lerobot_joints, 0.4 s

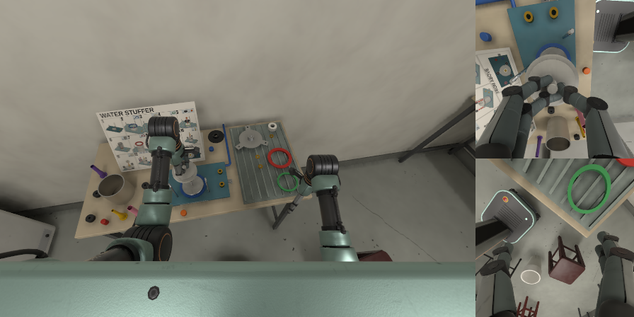R joints -2 2 103 2 -101 40, 407 -247 932, 0 0 -100, 77 -64 0, 126, tips 0 -75 145, 12 73 147, -12 74 147. L joints 16 -4 93 -4 -109 -1, 498 214 994, 0 0 -100, -100 1 0, 0, tips 0 10 145, 12 -11 146, -12 5 141. Torso joints 906. Base. Head 0 57. Camera 123 0 1654, 54 0 -84, 0 -100 0
{"right_j1.pos": -1.8, "right_j2.pos": 1.9, "right_j3.pos": 103.1, "right_j4.pos": 1.9, "right_j5.pos": -101.3, "right_j6.pos": 40.3, "right_grip.pos": 100, "right_thumb_x.pos": 0.0, "right_thumb_y.pos": -75.4, "right_thumb_z.pos": 145.5, "right_index_x.pos": 11.5, "right_index_y.pos": 73.4, "right_index_z.pos": 146.9, "right_middle_x.pos": -11.5, "right_middle_y.pos": 73.5, "right_middle_z.pos": 146.8, "left_j1.pos": 16.1, "left_j2.pos": -4.0, "left_j3.pos": 92.6, "left_j4.pos": -4.1, "left_j5.pos": -108.7, "left_j6.pos": -0.7, "left_grip.pos": 0, "left_thumb_x.pos": 0.0, "left_thumb_y.pos": 9.9, "left_thumb_z.pos": 144.6, "left_index_x.pos": 11.5, "left_index_y.pos": -11.1, "left_index_z.pos": 146.3, "left_middle_x.pos": -11.5, "left_middle_y.pos": 5.0, "left_middle_z.pos": 140.5, "t1.pos": 906.1, "forward.pos": 0.0, "left.pos": 0.0, "turn_left.pos": 0.0, "pan.pos": 0.0, "tilt.pos": 57.4}

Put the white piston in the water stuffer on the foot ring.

{"right_j1.pos": -1.8, "right_j2.pos": 1.9, "right_j3.pos": 103.1, "right_j4.pos": 2.0, "right_j5.pos": -101.3, "right_j6.pos": 40.3, "right_grip.pos": 100, "right_thumb_x.pos": 0.0, "right_thumb_y.pos": -75.3, "right_thumb_z.pos": 145.5, "right_index_x.pos": 11.5, "right_index_y.pos": 72.9, "right_index_z.pos": 147.0, "right_middle_x.pos": -11.5, "right_middle_y.pos": 72.9, "right_middle_z.pos": 147.0, "left_j1.pos": 15.5, "left_j2.pos": -4.2, "left_j3.pos": 88.7, "left_j4.pos": -4.1, "left_j5.pos": -103.9, "left_j6.pos": -0.3, "left_grip.pos": 0, "left_thumb_x.pos": 0.0, "left_thumb_y.pos": -6.3, "left_thumb_z.pos": 136.5, "left_index_x.pos": 11.5, "left_index_y.pos": 15.2, "left_index_z.pos": 130.9, "left_middle_x.pos": -11.5, "left_middle_y.pos": 9.2, "left_middle_z.pos": 137.9, "t1.pos": 906.1, "forward.pos": 0.0, "left.pos": 0.1, "turn_left.pos": 0.0, "pan.pos": 0.0, "tilt.pos": 57.4}
